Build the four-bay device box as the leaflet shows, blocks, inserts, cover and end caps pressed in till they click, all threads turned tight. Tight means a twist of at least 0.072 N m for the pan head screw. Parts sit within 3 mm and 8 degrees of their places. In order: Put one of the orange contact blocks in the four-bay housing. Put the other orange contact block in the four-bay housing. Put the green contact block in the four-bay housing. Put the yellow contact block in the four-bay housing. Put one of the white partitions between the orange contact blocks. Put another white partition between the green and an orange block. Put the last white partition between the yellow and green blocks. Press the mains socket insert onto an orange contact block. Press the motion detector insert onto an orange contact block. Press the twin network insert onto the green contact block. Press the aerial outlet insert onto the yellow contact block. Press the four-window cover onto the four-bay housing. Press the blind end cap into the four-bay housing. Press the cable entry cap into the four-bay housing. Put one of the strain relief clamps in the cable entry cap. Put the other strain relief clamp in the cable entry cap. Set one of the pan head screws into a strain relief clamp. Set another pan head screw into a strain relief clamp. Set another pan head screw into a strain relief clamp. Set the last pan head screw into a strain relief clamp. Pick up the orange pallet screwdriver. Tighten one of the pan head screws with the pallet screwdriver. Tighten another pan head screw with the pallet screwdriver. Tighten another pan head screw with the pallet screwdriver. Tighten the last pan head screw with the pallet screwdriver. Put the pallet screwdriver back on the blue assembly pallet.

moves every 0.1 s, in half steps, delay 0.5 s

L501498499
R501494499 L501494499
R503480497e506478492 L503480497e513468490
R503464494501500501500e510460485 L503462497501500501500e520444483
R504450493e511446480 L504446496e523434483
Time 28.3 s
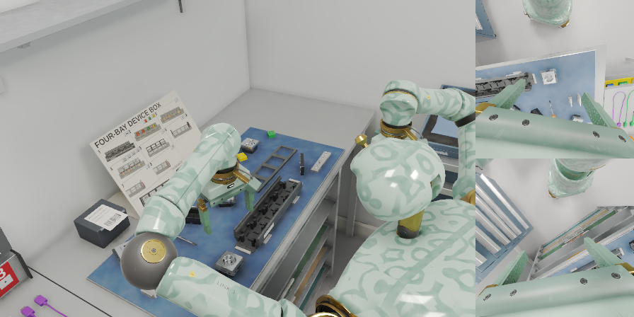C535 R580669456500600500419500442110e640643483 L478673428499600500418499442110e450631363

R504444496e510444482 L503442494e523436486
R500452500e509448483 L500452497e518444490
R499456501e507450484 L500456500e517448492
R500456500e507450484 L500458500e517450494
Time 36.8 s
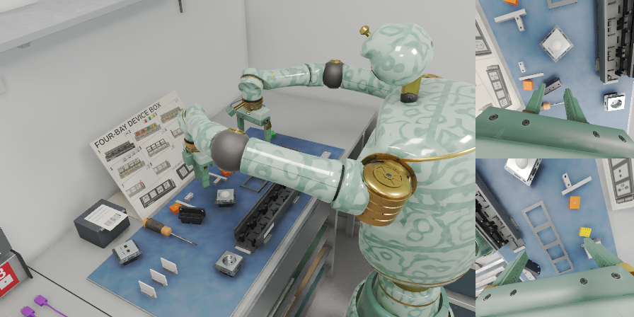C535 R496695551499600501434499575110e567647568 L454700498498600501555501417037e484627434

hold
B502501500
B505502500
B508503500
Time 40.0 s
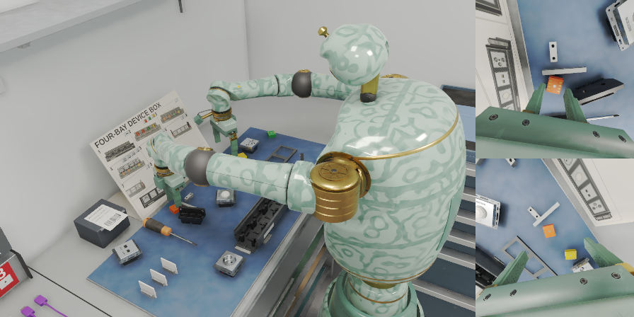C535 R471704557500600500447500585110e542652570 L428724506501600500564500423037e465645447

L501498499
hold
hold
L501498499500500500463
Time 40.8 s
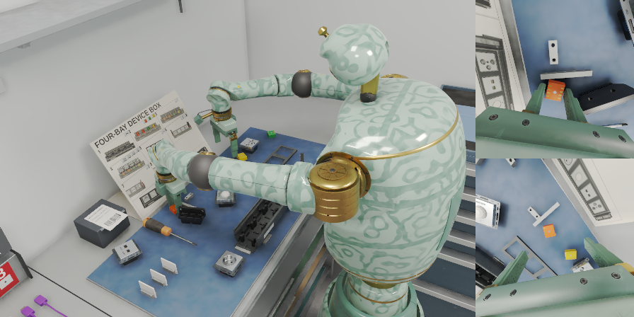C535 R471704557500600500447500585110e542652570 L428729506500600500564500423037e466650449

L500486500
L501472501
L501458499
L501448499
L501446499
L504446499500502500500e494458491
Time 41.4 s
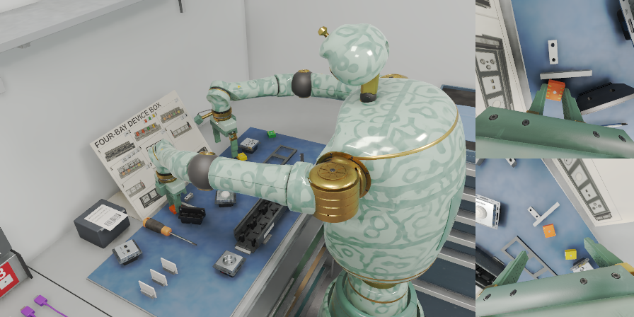C535 R471704557500600500447500585110e542652570 L428729506500600500564500423029e466650449

L520448489500510500500
L540452475500522500500
L568466458500540500500
L592478446499552499500
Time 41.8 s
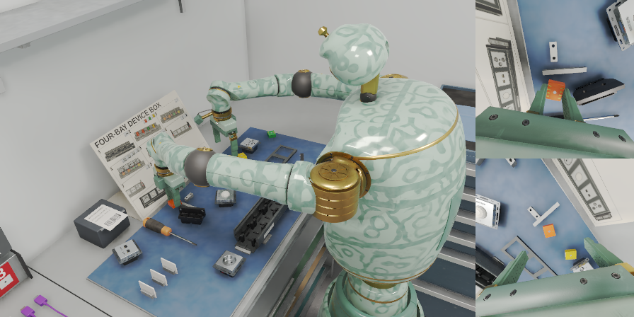C535 R471704557500600500447500585110e542652570 L428721506500600500564500423029e465645447

L605490439497558500500
L608496439497560500500
L608500439499562499500
L608502439499562499500
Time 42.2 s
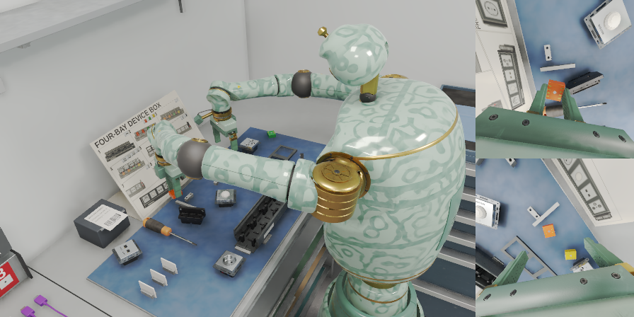C535 R471704557500600500447500585110e542653570 L432710503500600500558501419029e462634441

L607506437499560499500
L605510439499560499500
L604514440499558499500
L597518444499556499500
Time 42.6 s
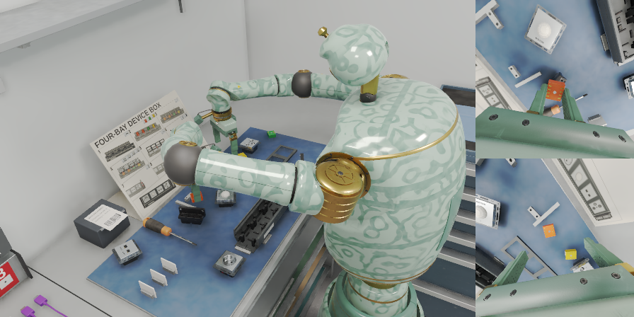C535 R471704557500600500447500585110e542653570 L452708492499600500522500402029e459627424

L575518457499544499500
L553512471500530500500
L527506485500514500500
hold
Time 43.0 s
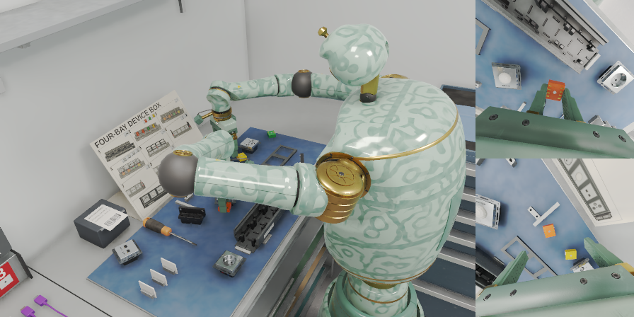C535 R471704557500600500447500585110e542653570 L472708480499600500484500401029e458626414

hold
hold
hold
L503522500
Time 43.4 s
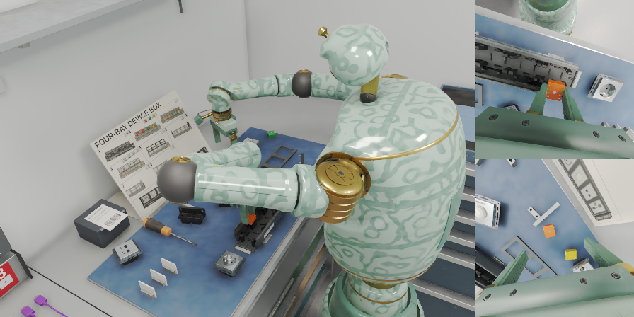C535 R471704557500600500447500585110e542653570 L490712469500600500449500414029e457628412

L503546500499502499500
L501558501
L500554500
L501540499
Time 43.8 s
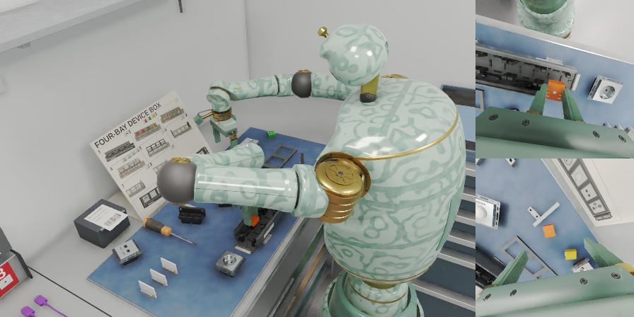C535 R471704557500600500447500585110e542653570 L491712469500600500447500415029e457628412

L501526499
L500518500
L500516500
L500514500
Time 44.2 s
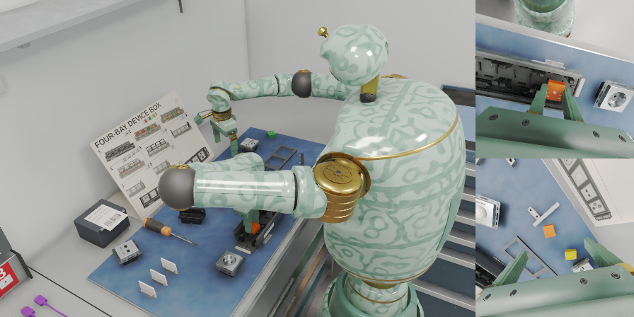C535 R471704557500600500447500585110e542653570 L491721469501600499446500416029e457634414

L501516499
L501524499
L500526500
L500528500
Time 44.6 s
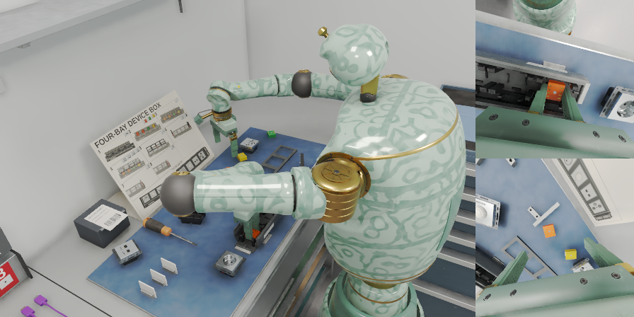C535 R471704557500600500447500585110e542653570 L491727469501600500446500416029e456639415

hold
L500520500
L500510500
L500504500
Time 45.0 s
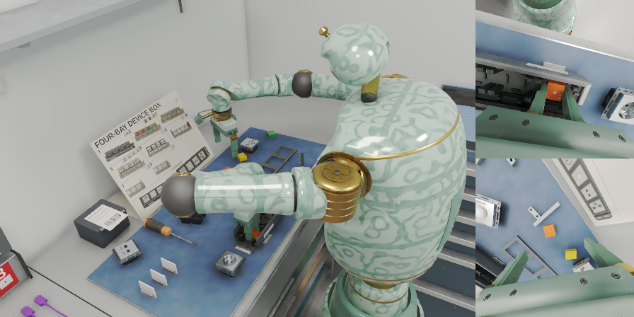C535 R472703557500600500447500585110e542652570 L492727469501600500446500416029e456639415

L500498500
L500496500
hold
hold
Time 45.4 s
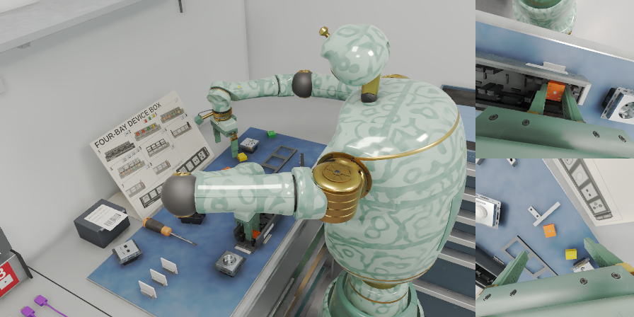C535 R472704557500600500447500585110e542653570 L492727469500600500446500416029e456639415

hold
R499534482500500500460 L501496499500500500510
R496566467500500500460 L501494499500500500509
R499554473500502500460 L501486499
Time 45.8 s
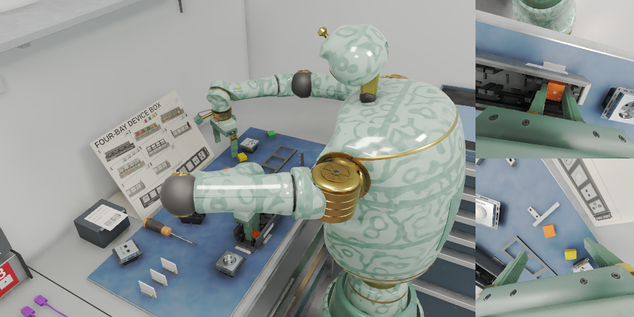C535 R471704557500600500447500585110e542653570 L491727469501600500446500416029e456639415

R500518489499502501470 L501474499
R501500499499500501500 L503446500
L499424499
L483416489
L463422474
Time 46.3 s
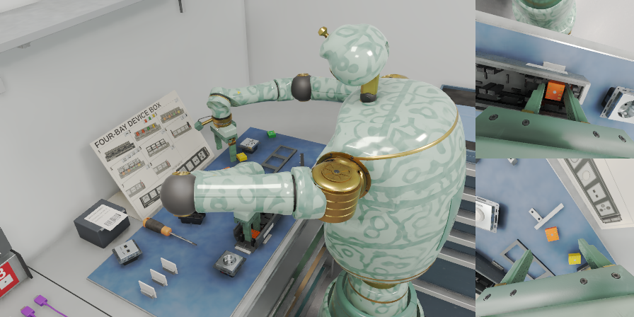C535 R471710554500600500448500585074e541657568 L491727469501600500446500416038e456639415

L437440456
L411462441
L399482431
L397494430
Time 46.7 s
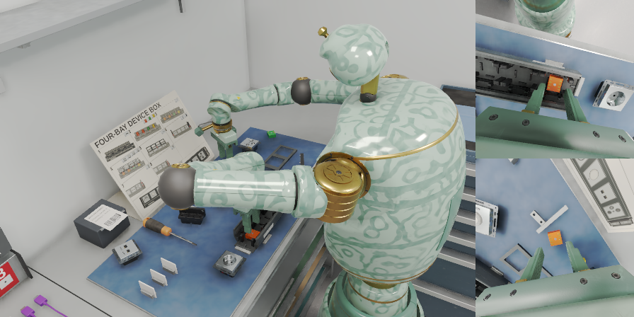C535 R471713553500600500448500585044e542658567 L491719469500600500446500416038e457631413

L399500431500498500500
L396502431
L397502430
L399500431
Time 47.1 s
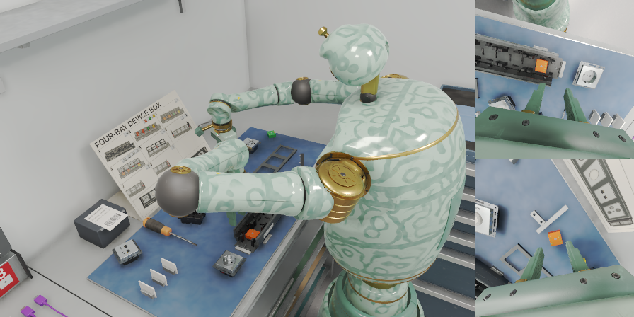C535 R471713553500600500448500585044e542658567 L479704461500600500446500416038e460624395

L396500431
L396500431
L400502433500500503500e504502493
L406500436e499502501
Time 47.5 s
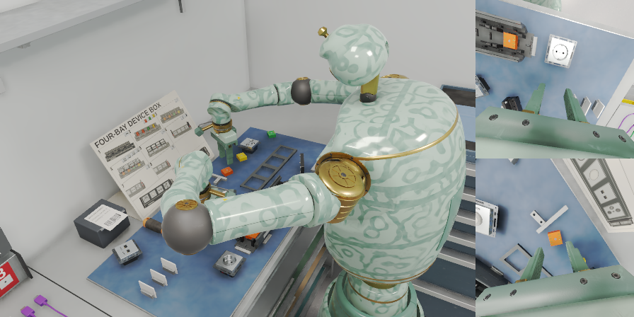C535 R471713553500600500448500585044e542658567 L457703447501600501447501415038e465629377

L425500450
L451502467
L473500484
hold
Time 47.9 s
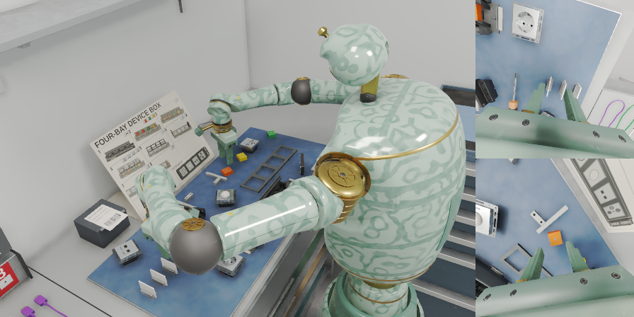C535 R471713553500600500448500585044e542658567 L436703433501600500447501415038e468633371

hold
hold
hold
hold
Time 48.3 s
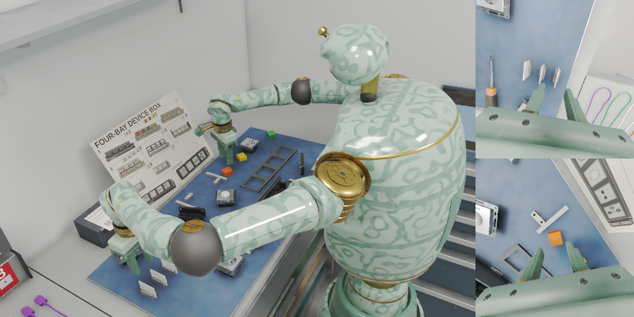C535 R471713553500600500448500585044e542658567 L420703423501600501447501415038e468633371

R500520500
R497542500
R497554500
R500552500
R503540500
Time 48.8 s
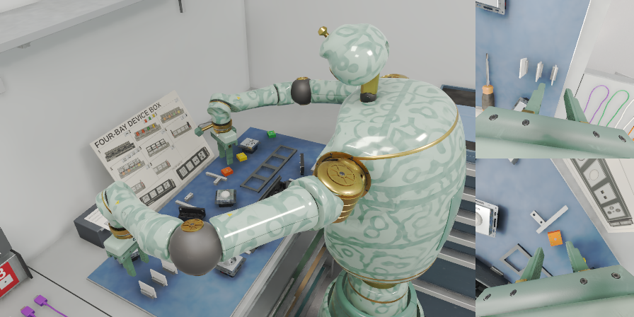C535 R471713553500600500448500585044e542658567 L419703422500600500447500415038e468633371

R503524500
R500510500
hold
hold
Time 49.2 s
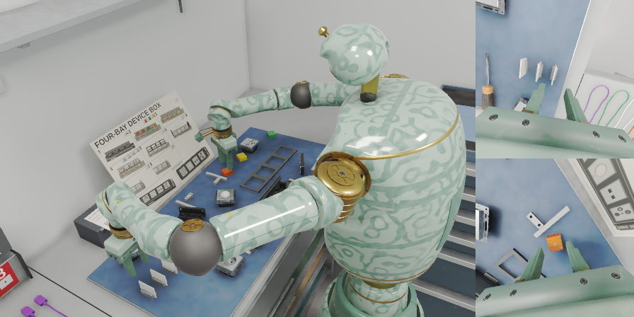C535 R470720553500600500448500585044e541662565 L419703422500600500447500415038e468633371

hold
R501498499501500499460
R501498499501500499460
R500498500500500500461
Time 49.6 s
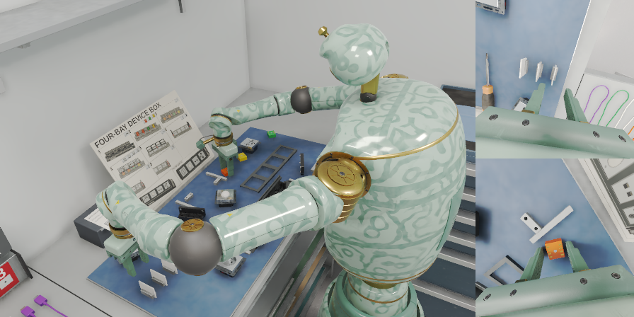C535 R470726553500600500448500585044e541665564 L419703422500600500447500415038e468633371

hold
R501492501
R501480499
R501458499
R500436500
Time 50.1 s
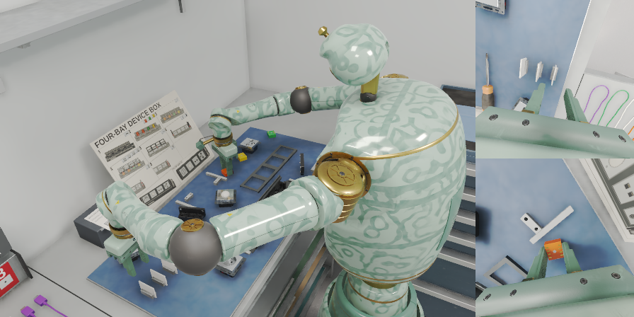C535 R470726553501600500448500585029e541665564 L419703422500600500447500415038e468633371

R503428492500492500500
R511438475500478500500e504474513
R523456449500458500500
R536472425499436499500
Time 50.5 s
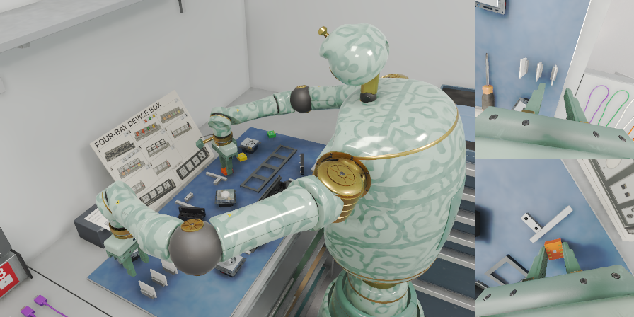C535 R470725553500600500448500585028e541664564 L419703422500600500447500415038e468633371

R542482408499422499500
R545492403499418499500
R546498401499418499500
R546500401499418499500
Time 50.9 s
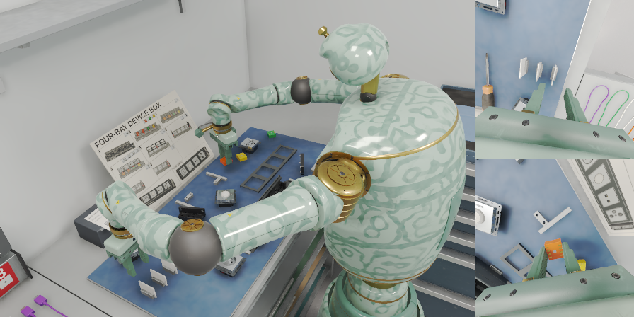C535 R470713551500600500444500583028e541657567 L419703422500600500447500415038e468633371

R547500400499418499500e479498479
R547500400499418499500e476498473
R545500400499418499500e472494466
R546504401499416499500e469492460
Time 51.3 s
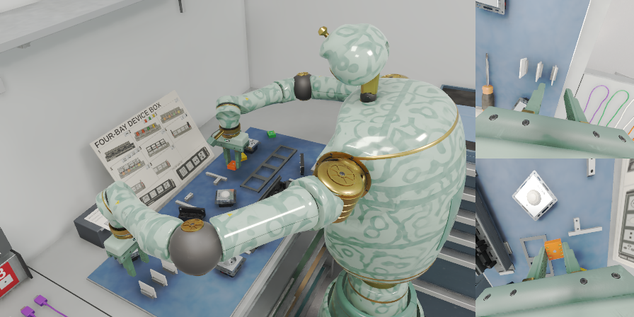C535 R479708533500600501409499542028e542654569 L419703422500600500447500415038e468633371

R546510401499418499500e468496456
R545514406499422499500e466500452
R539514420500434500500e472502455
R527512442500452500500
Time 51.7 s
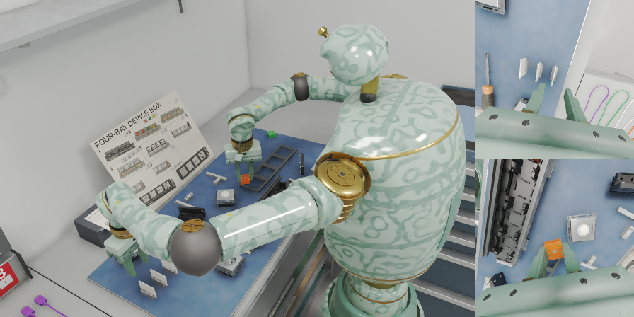C535 R489708513500600501401500484028e538653565 L419703422500600500447500415038e468634371

R516506468500472500500
R507502487499488499500
hold
hold
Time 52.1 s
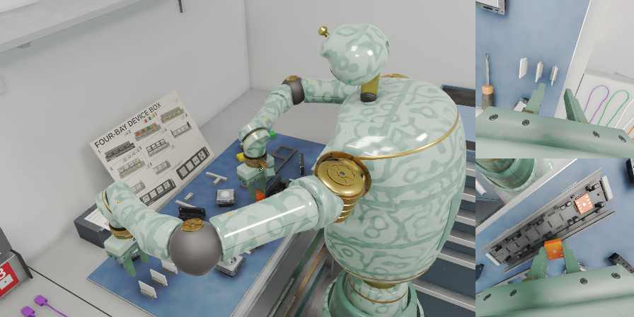C535 R498710492501600501428501431028e531652556 L419703422500600500447500415038e468633371

hold
R499520504500500503500
R497542508
R499552507
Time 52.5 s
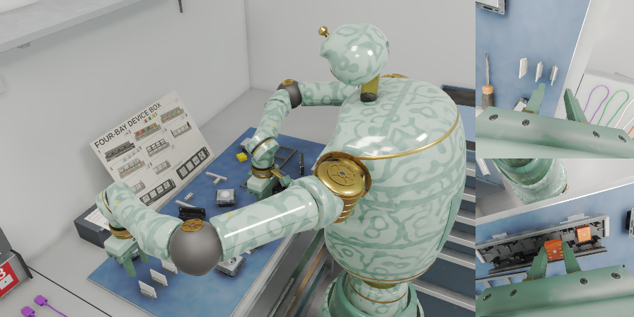C535 R502712484501600501447501415028e528652551 L419703422500600500447500415038e468633371

R499548504
R500536500
R500524500
R500516500
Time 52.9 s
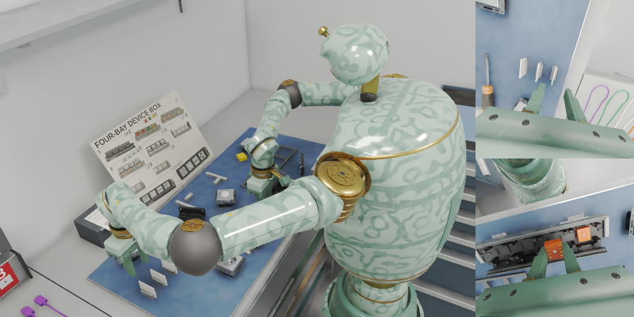C535 R502713484500600500447500415028e529653551 L419703422500600500447500415038e468633371

R500514500
R503516500
R503516500
R503522500
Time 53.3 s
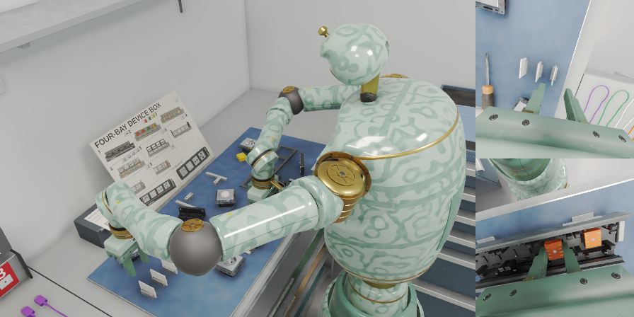C535 R501723485500600500447500415028e530658551 L419703422500600500447500415038e468633371

R503528500
hold
hold
R501518501
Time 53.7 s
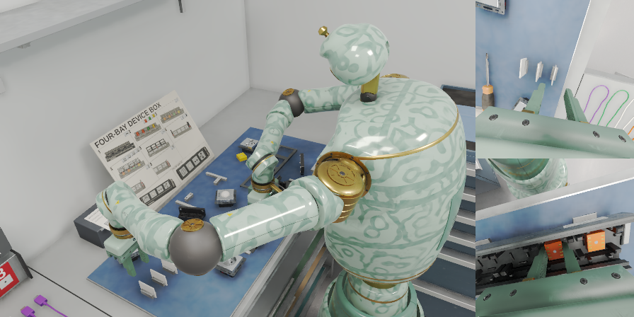C535 R501726485499600500446500416028e530660550 L419703422500600500447500415038e468633371

R501510501
R501502501e501508499
R501496501
hold
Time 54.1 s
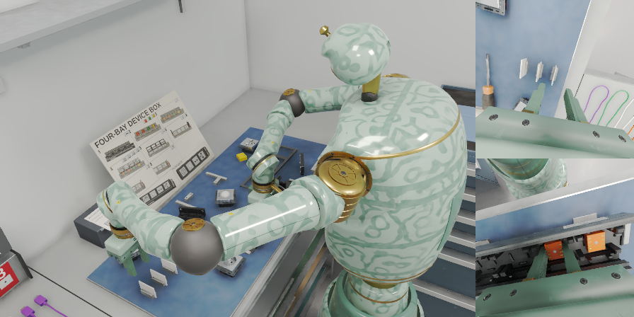C535 R501726485499600500446500416028e530660550 L419703422500600500447500415038e468633371

hold
hold
hold
R503496500503500500515
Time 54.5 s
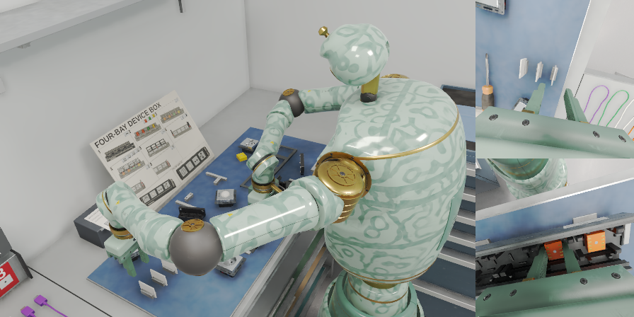C535 R501726485499600500447500416028e530661551 L419703422500600500447500415038e468633371

hold
hold
hold
R500498500
R500488500
